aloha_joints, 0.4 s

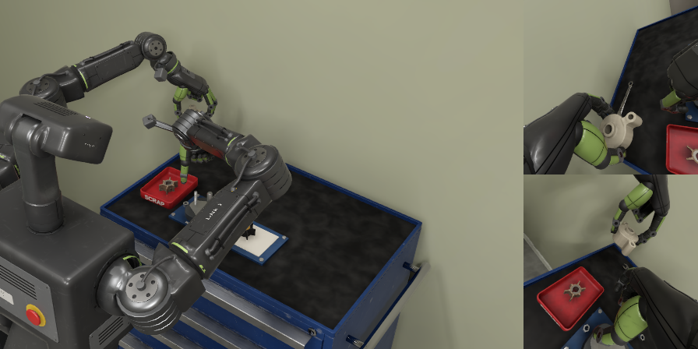R joints 112 9 -110 86 83 -52 66, 539 83 1065, -4 10 -99, 94 35 0, 42, tips 15 4 124, 16 78 109, 6 44 74, -10 40 66, -21 39 59. L joints 101 26 -88 47 110 -68 -27, 668 168 1126, 0 -1 -100, -69 73 -1, 54, tips 16 -13 124, 24 -82 125, 7 -82 125, -10 -43 56, -22 -42 51. Torso joints 445. Base. Camera -595 -804 2111, 69 41 -59, 55 -84 6
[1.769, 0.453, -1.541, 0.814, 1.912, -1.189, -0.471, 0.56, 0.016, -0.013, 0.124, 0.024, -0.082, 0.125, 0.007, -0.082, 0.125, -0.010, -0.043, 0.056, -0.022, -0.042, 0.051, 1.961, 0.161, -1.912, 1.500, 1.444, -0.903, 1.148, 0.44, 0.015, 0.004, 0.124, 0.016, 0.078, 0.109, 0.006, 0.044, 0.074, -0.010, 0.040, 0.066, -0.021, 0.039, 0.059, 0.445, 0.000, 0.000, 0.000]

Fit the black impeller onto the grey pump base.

[1.769, 0.452, -1.541, 0.811, 1.912, -1.191, -0.472, 0.41, 0.017, -0.035, 0.120, 0.022, -0.070, 0.124, 0.006, -0.071, 0.123, -0.011, -0.042, 0.056, -0.021, -0.041, 0.052, 2.095, 0.205, -2.014, 1.678, 1.380, -1.151, 1.695, 0.26, 0.016, 0.019, 0.108, 0.017, 0.073, 0.107, 0.006, 0.044, 0.075, -0.010, 0.040, 0.066, -0.021, 0.039, 0.059, 0.445, 0.000, 0.000, 0.000]
